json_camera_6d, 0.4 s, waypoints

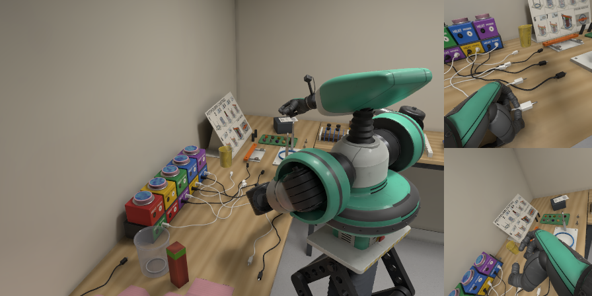R 254 -158 1542, -86 48 17, 4 -28 96, 16, tips 17 25 107, 17 69 108, 7 44 74, -10 40 66, -21 39 60. L 276 209 1622, 21 61 76, 92 13 -36, 0, tips 17 -37 105, 19 -53 107, 6 -43 68, -9 -40 60, -21 -40 55. Base. Camera 895, -4 -90 -43
{"right": {"position": [0.254, -0.158, 1.542], "rotation": [-0.504, -0.834, -0.222, 0.039, -0.279, 0.960], "gripper": 0.016, "thumb": [0.017, 0.025, 0.107], "index": [0.017, 0.069, 0.108], "middle": [0.007, 0.044, 0.074], "ring": [-0.010, 0.040, 0.066], "little": [-0.021, 0.039, 0.060]}, "left": {"position": [0.276, 0.209, 1.622], "rotation": [0.319, -0.779, 0.539, 0.923, 0.128, -0.362], "gripper": 0.000, "thumb": [0.017, -0.037, 0.105], "index": [0.019, -0.053, 0.107], "middle": [0.006, -0.043, 0.068], "ring": [-0.009, -0.040, 0.060], "little": [-0.021, -0.040, 0.055]}, "base": [0.000, 0.000, 0.000]}

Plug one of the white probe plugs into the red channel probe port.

{"right": {"position": [0.254, -0.158, 1.542], "rotation": [-0.505, -0.834, -0.223, 0.039, -0.279, 0.959], "gripper": 0.016, "thumb": [0.017, 0.025, 0.107], "index": [0.017, 0.069, 0.108], "middle": [0.007, 0.044, 0.074], "ring": [-0.010, 0.040, 0.066], "little": [-0.021, 0.039, 0.060]}, "left": {"position": [0.275, 0.194, 1.615], "rotation": [0.312, -0.780, 0.542, 0.927, 0.124, -0.355], "gripper": 0.000, "thumb": [0.019, -0.042, 0.103], "index": [0.020, -0.049, 0.104], "middle": [0.006, -0.044, 0.064], "ring": [-0.010, -0.040, 0.058], "little": [-0.021, -0.041, 0.052]}, "base": [0.000, 0.000, 0.000]}
